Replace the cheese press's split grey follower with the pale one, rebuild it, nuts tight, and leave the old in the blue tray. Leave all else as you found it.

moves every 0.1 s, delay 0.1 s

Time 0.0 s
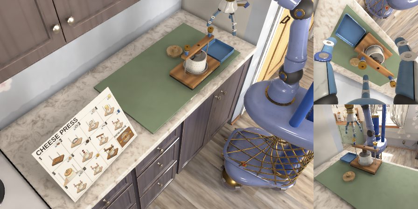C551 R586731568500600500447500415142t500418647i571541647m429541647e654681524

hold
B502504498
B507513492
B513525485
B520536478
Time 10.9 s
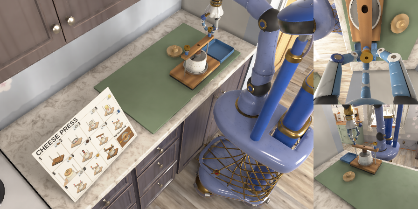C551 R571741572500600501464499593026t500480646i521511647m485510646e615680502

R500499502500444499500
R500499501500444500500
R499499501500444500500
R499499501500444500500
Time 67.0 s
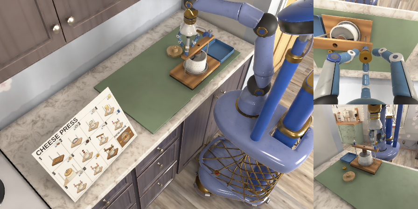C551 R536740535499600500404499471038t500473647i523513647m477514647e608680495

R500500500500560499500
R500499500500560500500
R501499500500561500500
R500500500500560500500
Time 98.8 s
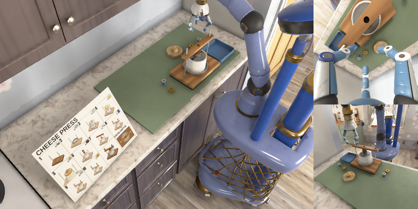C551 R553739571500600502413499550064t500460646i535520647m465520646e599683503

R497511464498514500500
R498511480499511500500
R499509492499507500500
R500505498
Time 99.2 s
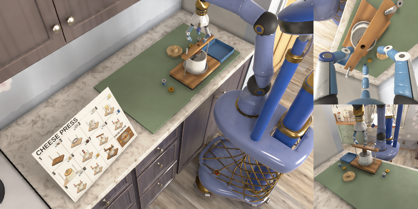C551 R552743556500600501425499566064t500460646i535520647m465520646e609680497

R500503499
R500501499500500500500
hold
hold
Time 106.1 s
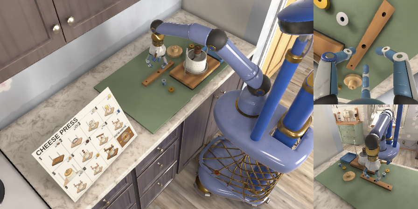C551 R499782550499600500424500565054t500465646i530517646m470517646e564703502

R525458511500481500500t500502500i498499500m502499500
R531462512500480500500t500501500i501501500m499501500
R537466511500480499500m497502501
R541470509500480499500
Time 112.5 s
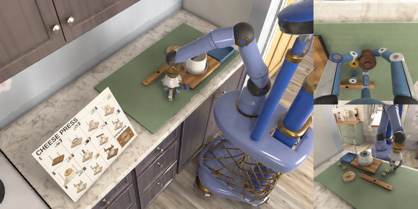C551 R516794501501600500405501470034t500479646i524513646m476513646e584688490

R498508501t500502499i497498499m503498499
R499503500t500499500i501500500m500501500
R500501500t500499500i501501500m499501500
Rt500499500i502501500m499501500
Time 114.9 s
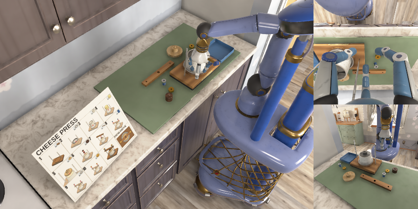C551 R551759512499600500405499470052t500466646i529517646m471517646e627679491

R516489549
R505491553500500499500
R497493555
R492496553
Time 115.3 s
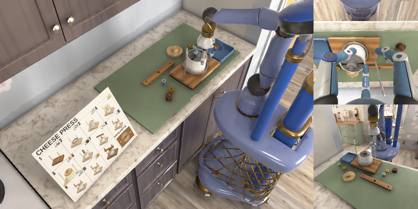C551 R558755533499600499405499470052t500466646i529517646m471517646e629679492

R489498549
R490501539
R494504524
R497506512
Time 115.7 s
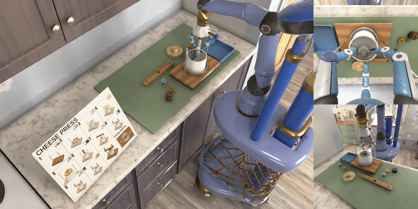C551 R554754551500600499405500470052t500466646i529517646m471517646e614679496

R498504505
R499502502
hold
hold
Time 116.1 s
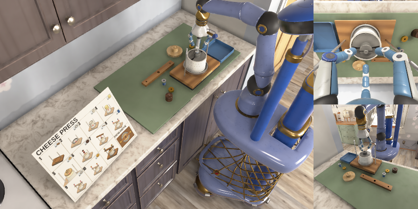C551 R553756553500600500405500470052t500466646i529517646m471517646e611680497

hold
R500505500
R500510500
R500517500
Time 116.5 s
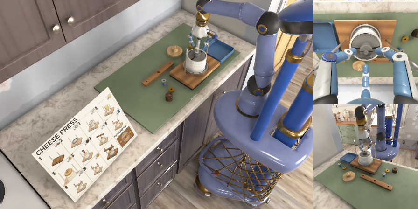C551 R553757553500600500405500470052t500466646i529517646m471517646e611680497

R500522501t500502500i498499500m501499500
R500520500i497498500m503498500
R500514500t500507498i490494497m509494497
R501506500t500500501i499499500m501500500
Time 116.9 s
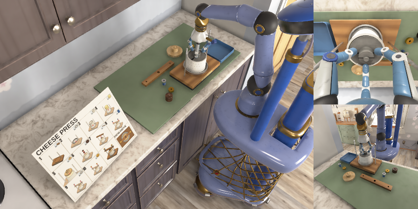C551 R553765553500600500405500470047t500468646i527516646m472516646e609680498

R501502500t500506499i493496498m507496498
Rt500498501i504503502m497502502
Rt500501501i500500502
Rt500503501i502502501
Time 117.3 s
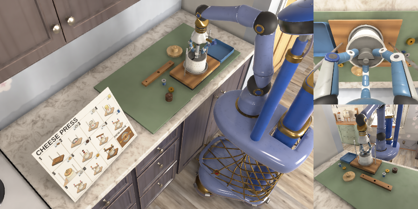C551 R553767553500600500405500470041t500471646i524514646m475514646e609680498

hold
Rt500505500
Rt500505500i501500500
Rt500505500
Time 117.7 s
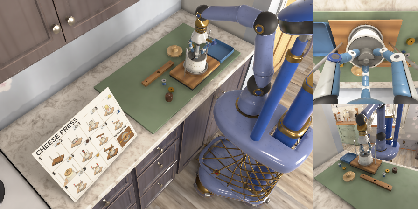C551 R553767553500600500405500470041t500475647i525515646m473515647e609680498

Rt500502499i498498499m503499499
Rt500506497i491495497m509495497
Rt500511494i484491493m516491493
Rt500515493i481489491m519489491
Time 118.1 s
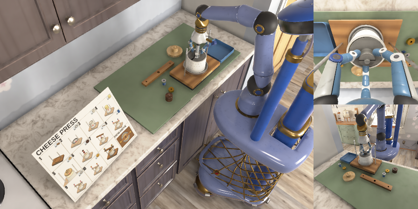C551 R553767553500600500405500470035t500478646i523513646m476514646e609680498

hold
hold
R500494500t500511495i485491493m515492494
R500486500t500509496i488493495m512493495
R499474502
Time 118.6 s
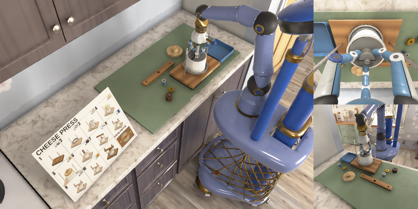C551 R553766553500600500405500470034t500479645i523513645m477514645e609680498

R499465505
R498461514t500511496i486492494m514492495
R497464524t500512495i484491493m516491494
R495475535t500514494i482490492m518490492
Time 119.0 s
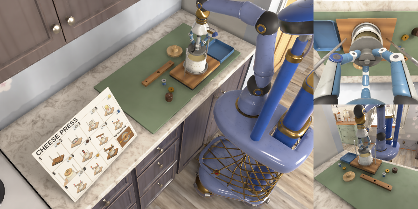C551 R553752556500600500404500470034t500479646i523513645m476514645e610680498

R496488543e466510518
R499503548
R503514548
R511523544
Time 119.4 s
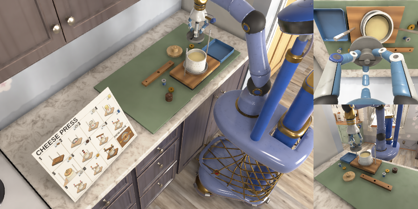C551 R552746573500600499405500470033t500479646i523513645m477514646e597684505

R519529538
R527531530
R533531522
R539531515
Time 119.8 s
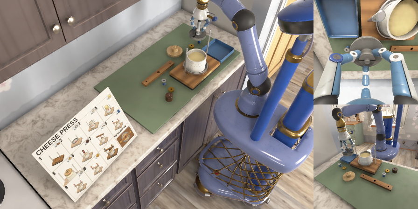C551 R559758589500600499405500470033t500479646i523513645m477514646e592688515

R542529509
R543528505
R543528502501501500500
R539526500
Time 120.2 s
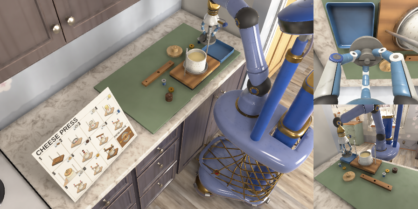C551 R577771594500600499405500470033t500479646i523513645m477514646e596688517

R533523499
R521517500
R510511500
R504506500
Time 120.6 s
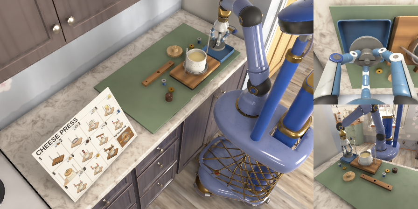C551 R590781594499600500404499471033t500479646i523513645m477514646e599687518

R502503500
R501501500
Rt500513494i482490491m517489491
hold
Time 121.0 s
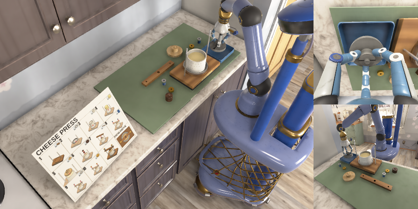C551 R592783594500600500404500471033t500479646i523513645m477514646e599687519

hold
R501503499e496501499
R502509497
R501516497
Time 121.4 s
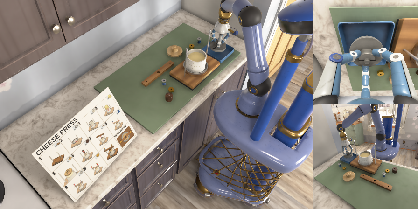C551 R592783594500600500404500471033t500479646i523513645m477513645e599687519

R502521498
R501518500
R500512500t500510496i486492494m513492494
R500506500t500503499i495497499m505497499
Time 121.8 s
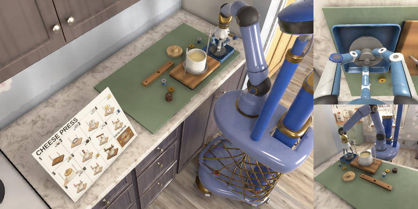C551 R592791593500600500404500471033t500479646i523513645m477513645e597689521

R500502500t500499500i501500500m499500500
Rt500499500i501501500m499501500
Rt500499500i501501500m499501500
Rt500498500i502501500m498501500
Rt500492500i505503500m495503500
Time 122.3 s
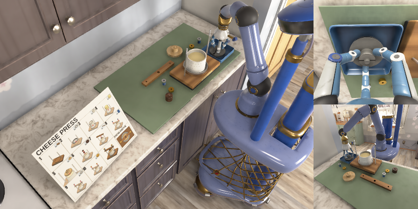C551 R592793593500600500404500471038t500477646i525514646m475514646e597689522

Rt500490500i506504500m494504500
Ri504503500m496502500
Ri501501500m500501500
R500499500
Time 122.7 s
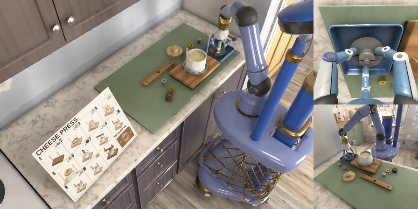C551 R592793593500600500404500471053t500467646i530517646m469517646e596689522

R500494500
R499486500i499500501
R495478501
R488473502
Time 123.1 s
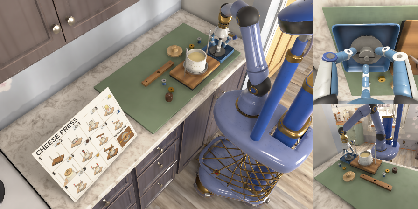C551 R592789593500600500404500471052t500466646i530517646m471517646e597689521

R474475504m500500501
R461480506
R452487507
R449493507
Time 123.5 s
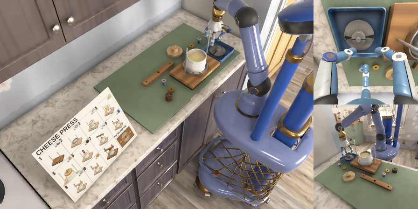C551 R579779595500600500404500471052t500466646i529517647m471518647e596688519

R448497506e474515507
R447499504
R447500502
R447501500
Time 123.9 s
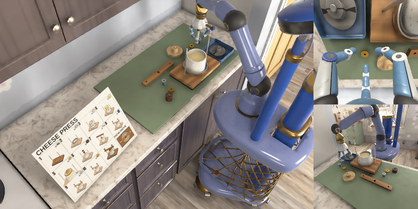C551 R557778597500600500404500471052t500466646i529517647m471517647e585695522

R448503499
R449505497
R453506496
R460507496
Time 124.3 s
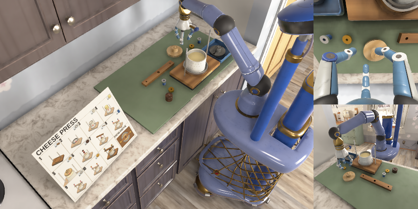C551 R535779597500600500404500471052t500466646i529517647m471517647e575703526

R474507497
R487506498
R495504500
R498502500
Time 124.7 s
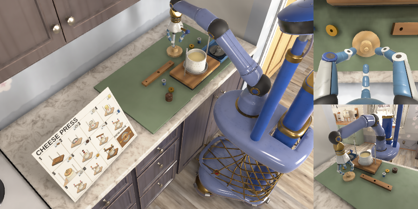C551 R525782596500600500404500471052t500466646i529517647m471517647e569709528

R499501500
hold
hold
R501500500
R503504498
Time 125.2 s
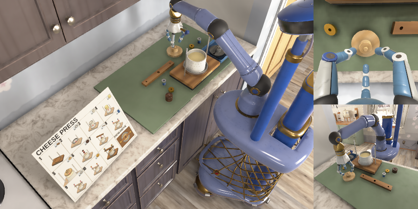C551 R524783596500600500404500471052t500466646i529517647m471517647e569710528

R504509497
R503517497
R502523498t500502501i498499500m502498500
R502521499t500503499i494497498m506496498
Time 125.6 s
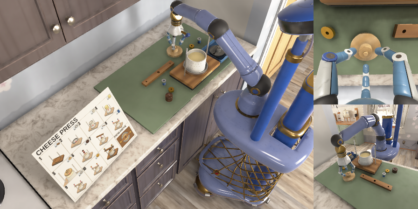C551 R525788595500600500404500471052t500466646i529517647m471517647e569709527

R501514500t500501500i499499500m502499500e495504498
R500507500t500501500
hold
hold
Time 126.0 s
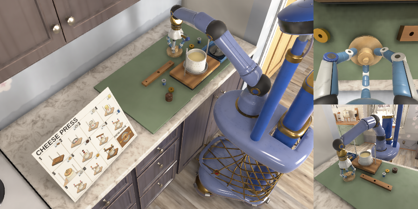C551 R526794594500600500404500471047t500468646i527516647m473516647e567711527

Rt500502500i497499500m503498500
Rt500505500i495497500m505497500
hold
Rt500505500i495497500m505497500
Rt500505500i495497500m500499500
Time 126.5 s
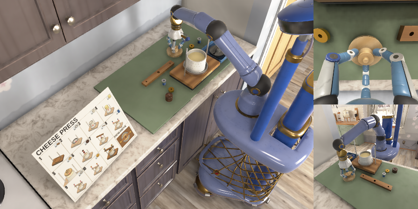C551 R526793594500600500404500471039t500473647i524514647m476514647e567711527

Rt500501500i498499499m502498499
Rt500506497i491495495m510494495
Rt500511495i485491492m517490492
hold
Ri486492494
Rt500511496
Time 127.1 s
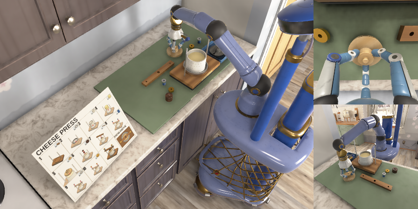C551 R526794594500600500404500471034t500475646i521512646m478513646e567711527

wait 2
R500493500
R501484500
R501470499
R502459497
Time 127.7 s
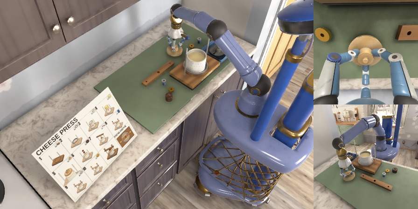C551 R526790594500600500404500471034t500475646i521512646m478513646e568710526

R506451492t500513495i484492493m517490492
R511450485t500514494i482491492m519489491
R516454476t500516493i480489490m521488489
R521461468
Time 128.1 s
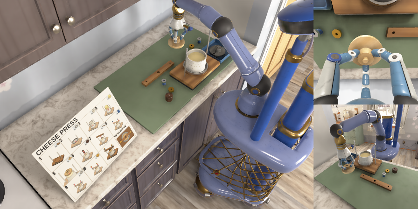C551 R528771591499600501404500471034t500475646i521512646m478513646e573703522

R526470461
R528479457
R530488455
R531494453
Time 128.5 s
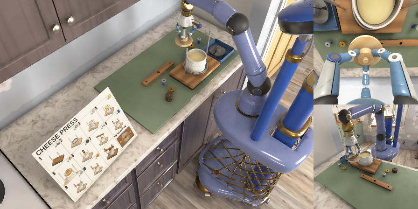C551 R538758575499600501404499471034t500475646i521512646m478513646e587689509

R529499455
R525503461
R517506474
R510506486
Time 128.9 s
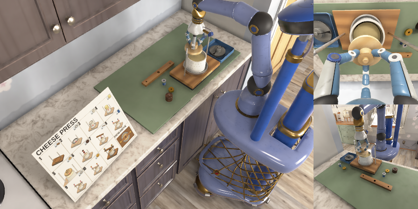C551 R550757557499600501404499471034t500475646i521512646m478513646e606681498

R504505494499499499500
R502503497
R501501498499500499500
hold
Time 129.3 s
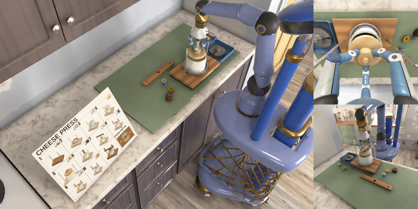C551 R552759553500600501405500470034t500475646i521512646m478513646e610680497

hold
hold
R500501500
R501503500
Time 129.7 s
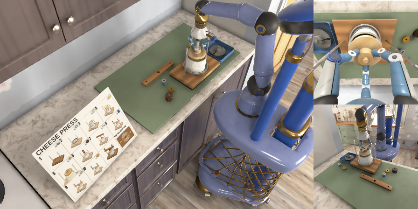C551 R553759553500600500404500471034t500475646i521512646m478513646e610680497

R501504500
R501505500
R500505500
R500505500
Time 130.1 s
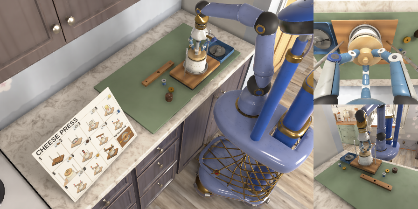C551 R553761553500600500404500471034t500475646i521512646m478513646e609680497

R500505500
R500505500i480490490
R500505500
R500505500
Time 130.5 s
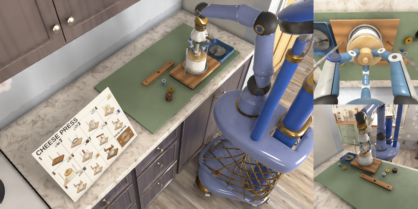C551 R553764553500600500404500471034t500475646i521512646m478513646e609680497

R500505500m520487489
R500505500
R500505500
hold
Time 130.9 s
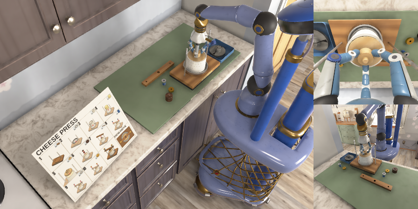C551 R553766553500600500404500471034t500475646i521512646m478513646e608680497

R500501500
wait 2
Rt500512495i485492493m516490493
Rt500504498i495497498m506497498
R500499500t500499500i501500500m499500500
Rt500499500i501501500m499501500
Rt500499500i501501500m499501500
Rt500498500i501501500m498501500
Rt500494500i505503500m495503500
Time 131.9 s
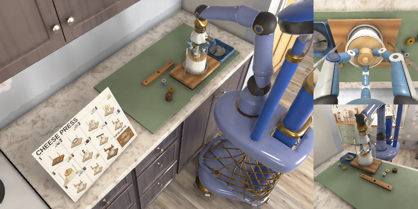C551 R553766553500600500404500471039t500473646i523513646m476514647e608680497

Rt500493500i506503500m495503500
Rt500496500
Rt500498500
R501495500
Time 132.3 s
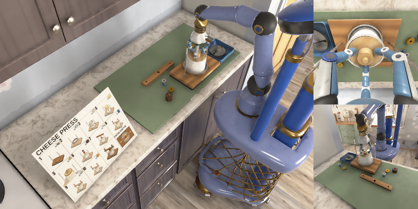C551 R553766553500600500404500471051t500466646i528516646m471517647e608680497

R501488500
R501481499
R501477496
R505480486
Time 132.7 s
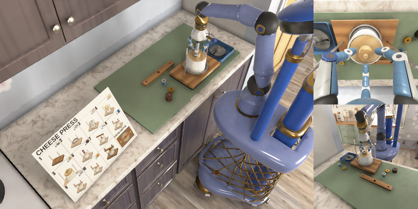C551 R553761553500600500404500471052t500466646i529517646m471517647e610680497

R508487474
R511496462
R510503454
R506508451e531501497
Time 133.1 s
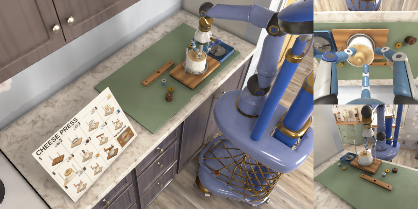C551 R556756540500600501404500471052t500466646i529517646m471517647e620679494

R499512452e520501500
R488517455
R477519459
R468520465
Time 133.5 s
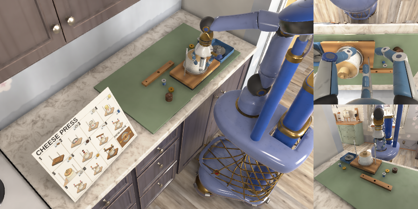C551 R554762520500600501404500471052t500466646i529517646m471517647e629679493

R462521471
R458521477
R456521480
R455521483
